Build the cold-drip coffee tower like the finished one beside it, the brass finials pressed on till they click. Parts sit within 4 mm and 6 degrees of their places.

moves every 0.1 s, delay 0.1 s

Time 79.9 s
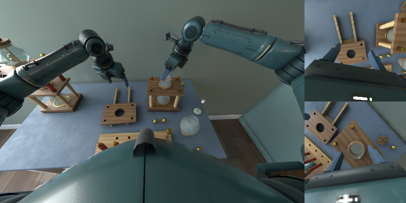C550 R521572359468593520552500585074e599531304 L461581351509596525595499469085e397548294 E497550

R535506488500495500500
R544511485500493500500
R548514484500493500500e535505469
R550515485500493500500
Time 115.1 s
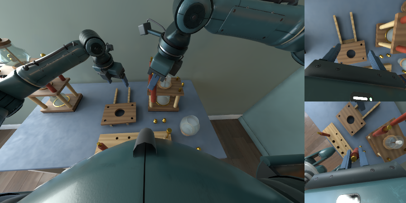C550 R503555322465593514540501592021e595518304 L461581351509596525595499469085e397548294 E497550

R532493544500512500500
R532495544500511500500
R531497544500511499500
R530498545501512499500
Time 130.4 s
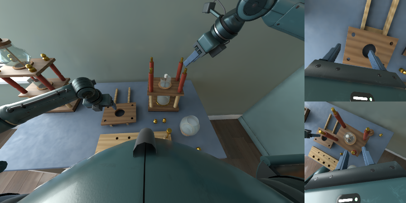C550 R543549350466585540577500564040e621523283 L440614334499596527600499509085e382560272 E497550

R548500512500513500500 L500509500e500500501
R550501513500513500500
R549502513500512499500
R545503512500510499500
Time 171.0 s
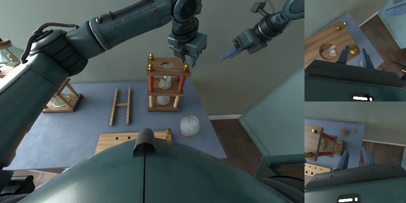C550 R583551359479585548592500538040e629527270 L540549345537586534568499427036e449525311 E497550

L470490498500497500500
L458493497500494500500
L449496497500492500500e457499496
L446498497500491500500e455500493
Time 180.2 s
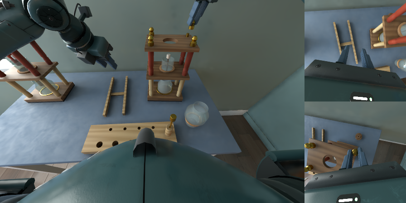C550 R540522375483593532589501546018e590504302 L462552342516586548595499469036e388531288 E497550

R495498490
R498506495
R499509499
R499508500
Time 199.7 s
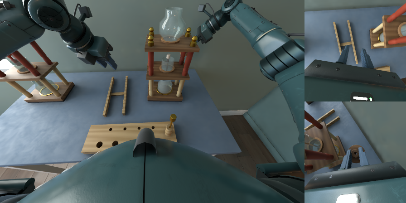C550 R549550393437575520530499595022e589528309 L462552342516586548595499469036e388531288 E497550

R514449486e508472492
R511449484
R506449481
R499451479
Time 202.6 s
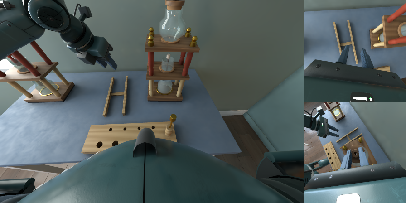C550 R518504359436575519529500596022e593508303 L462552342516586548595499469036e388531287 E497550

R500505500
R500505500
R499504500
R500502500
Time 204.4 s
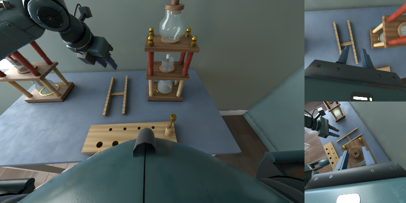C550 R518501359436574519529500596042e592507303 L462552342516586548595499469036e388531287 E497550

R503499477500494500500
R504506466500490500500
R504514457500487500500e524513491
R503519453500485500500e525515490
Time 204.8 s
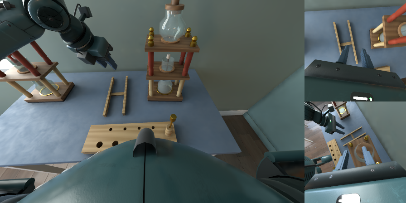C550 R520501347434574513518499598042e599510300 L462552342516586548595499469036e388531287 E497550

R501524452500484500500
R500527452499483500500
R498529454499483500500
R497529456500483500500
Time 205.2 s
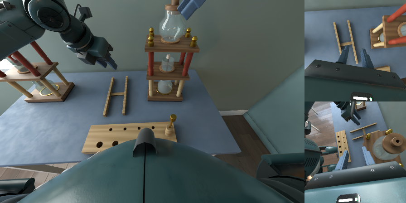C550 R520512327433574498495498600042e607518296 L462552342516586548595499469036e388531287 E497550

R497532456500483499500e513517493
R497533458500484499500e510515494
R496535461499485500500e509518495
R496537464499486500500e509519495
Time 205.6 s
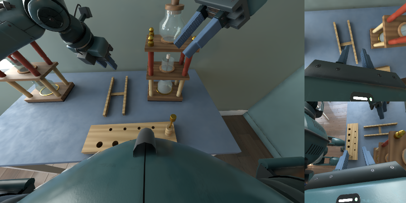C550 R518526308436575483471497596042e612526294 L462552342516586548595499469036e388531288 E497550

R497541467500488500500e508518494
R498544472500490500500
R499544480499493500500
R500542488500496500500
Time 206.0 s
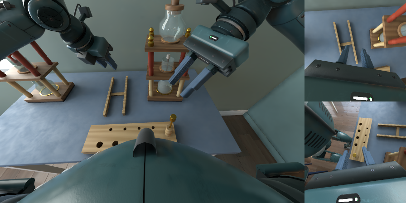C550 R516544295440575473456497590042e616535291 L462552342516586548595499469036e388531288 E497550

R500535493
R500526497
R500516500
R500508501
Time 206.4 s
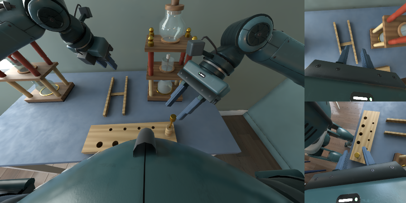C550 R516558293441575471454497589042e617540288 L462552342516586548595499469036e388531287 E497550

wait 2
R500500500
hold
R500502500500500500496
R500511500
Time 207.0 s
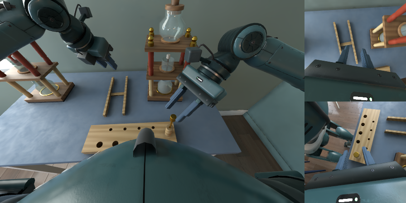C550 R516559293441575472454497589042e617541288 L462552342516586548595499469036e388531287 E497550

R501519500
R500516500
R500509500e501500498
hold
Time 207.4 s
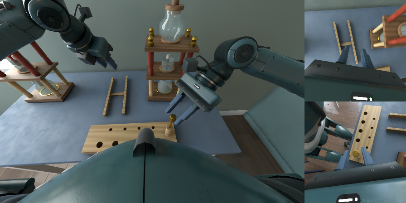C550 R516565293441575472454497589038e618543287 L462552342516586548595499469036e388531287 E497550

hold
hold
R500500500499500500477
hold
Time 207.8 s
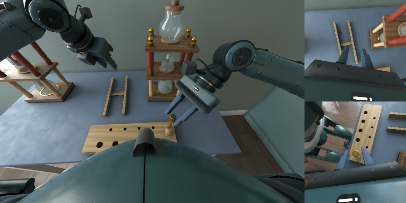C550 R516566293441575471454498589037e618543287 L462552342516586548595499469036e388531287 E497550

hold
hold
hold
hold
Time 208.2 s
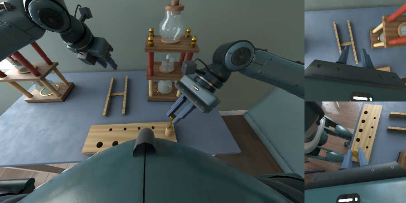C550 R516567293441575471454498589019e618543287 L462552342516586548595499469036e388531287 E497550

R500495500
R500486500
R500475500
R500465500
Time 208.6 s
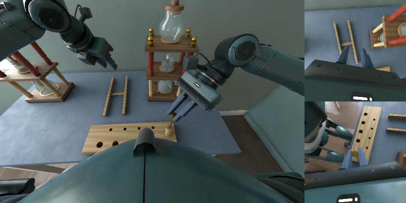C550 R516561293441575471454498589019e618541288 L462552342516586548595499469036e388531287 E497550

R499459500
R500459500
R499457502500501500500e493477507
R498452507500504500500
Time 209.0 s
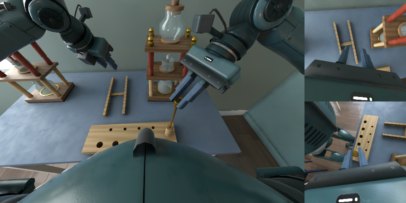C550 R516542293441575471454498589019e615532291 L462552342516586548595499469036e388531287 E497550

R496451515500508500500
R495454524500513500500
R495459529500517500500
R496465530500518500500
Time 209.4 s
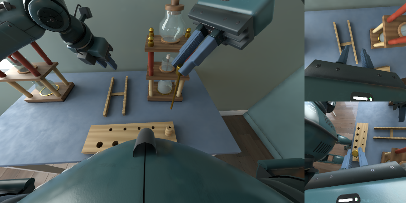C550 R514522302437575482471499596019e610522295 L462552342516586548595499469036e388531287 E497550

R497469530500518501500e493479500
R498472530501518500500e495479498
R499474529501519500500
R499475528500519500500
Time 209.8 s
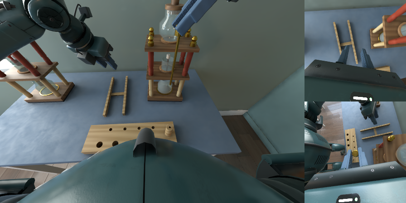C550 R514509314434575499498499600019e607513295 L462552342516586548595499469036e388531288 E497550

R500475527500518500500
R501474527500518500500
R502474526501518500500
R502473525501519500500
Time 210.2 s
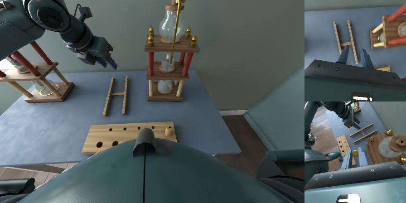C550 R514497326436575516524500597019e602505295 L462552342516586548595499469036e388531288 E497550

R503472524500519500500e489477495
R503472524500518500500e487477495
R503471524501518500500e485478496
R503471525501519500500e482478496
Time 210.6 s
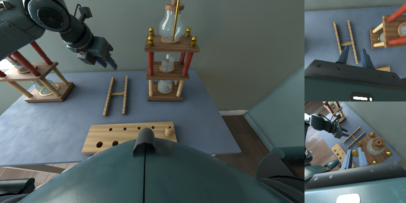C550 R516485336443575533550500587019e596495293 L462552342516586548595499469036e388531287 E497550

R504470525500519500500e479477495
R504470525500518500500e476477495
R504470525501518500500e473477495
R503470526501518500500e469477494
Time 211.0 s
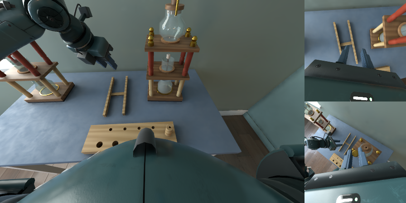C550 R518472347454576547572501570019e586485292 L462552342516586548595499469036e388531288 E497550

R503472526500518500500
R502475526500517500500
R501484522501513500500
R500494515501508500500
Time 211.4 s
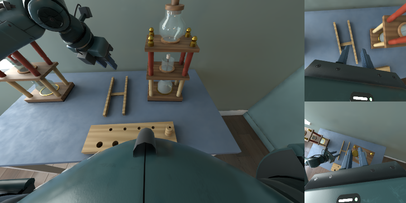C550 R519463357465576555585501552019e573478290 L462552342516586548595499469036e388531288 E497550

R500502508
R500507504
R500508501
R500506500
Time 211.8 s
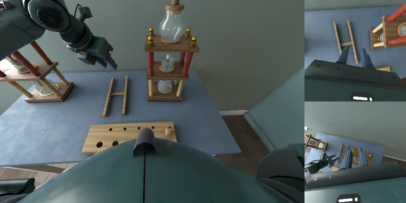C550 R519465360468576557588501548019e570478291 L462552342516586548595499469036e388531287 E497550

R500503500
hold
hold
hold
R500502499
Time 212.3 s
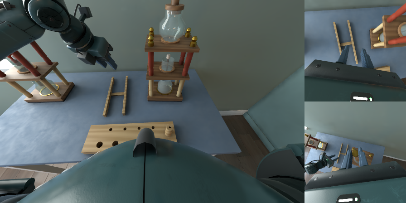C550 R519466360468576557588501548019e571479291 L462552342516586548595499469036e388531287 E497550

R500504499
R500505499
R500506499
R500506499
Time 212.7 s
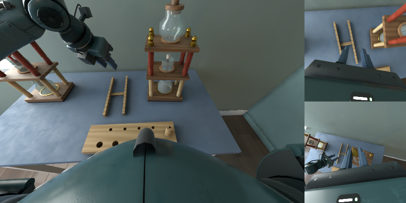C550 R519468360468576557588501548019e574480291 L462552342516586548595499469036e388531287 E497550

R500506500
R500505500
R500505500
R500506499
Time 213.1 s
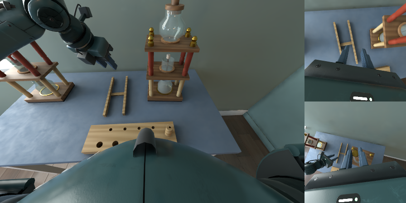C550 R519470360468576557588501548019e576481292 L462552342516586548595499469036e388531287 E497550

R500506500
R500504500
hold
hold
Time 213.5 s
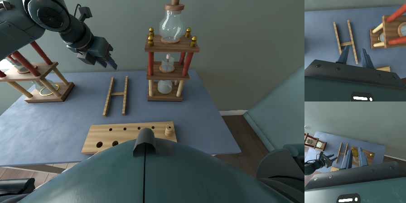C550 R518472360468576557588501548019e577482293 L462552342516586548595499469036e388531287 E497550

R500514500
R500529500e520512503
R501535501e523514503
R501534500
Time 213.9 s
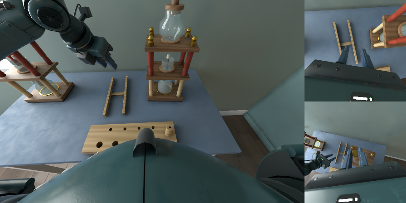C550 R518481360468575557588501548019e584486294 L462552342516586548595499469036e388531287 E497550

R500533500499500500500
R500533500
R501533500
R501532500
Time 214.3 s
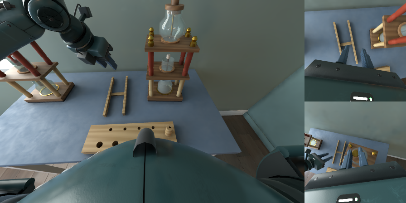C550 R519496360468576557588501548019e591494295 L462552342516586548595499469036e388531287 E497550

R500522500
R500511500
R500503500
R500501500
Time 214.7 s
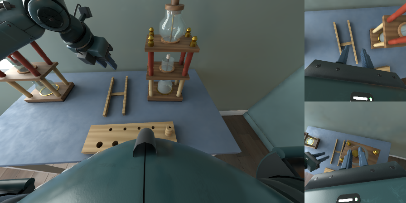C550 R519502360468576557588501548019e594497296 L462552342516586548595499469036e388531288 E497550

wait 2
R500500500499500500519
hold
R500498500500500500500
R500496500e499495497
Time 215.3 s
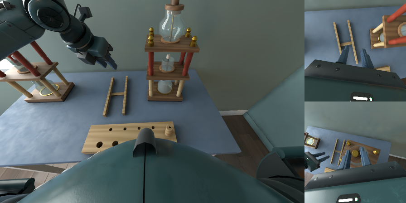C550 R519502360468576556588502548037e594497296 L462552342516586548595499469036e388531287 E497550

R500488500
R500480499
R501482495
R504487489
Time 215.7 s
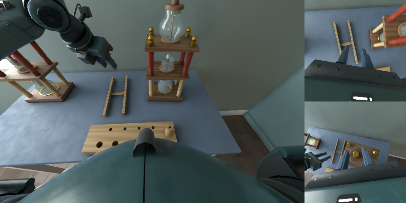C550 R519496360468576556588502548038e592493295 L462552342516586548595499469036e388531288 E497550

R508493479500501500500
R511497469500502500500
R514499461500503500500
R516500456500503500500e524498480
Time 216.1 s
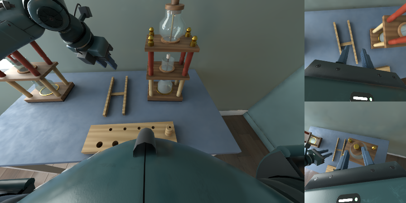C550 R522494351468576557588502547038e596492292 L462552342516586548595499469036e388531287 E497550

R516502454500503500500e524498478
R516502454499504500500e521499479
R515502458499504500500
R513501462499503500500
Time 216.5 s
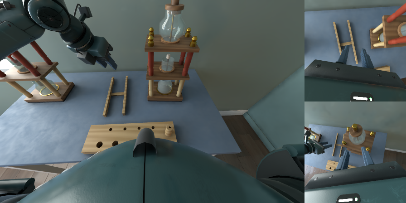C550 R529494329471576559591502542038e608492281 L462552342516586548595499469036e388531288 E497550

R510501470499502500500
R507500479
R504500489
R501500497
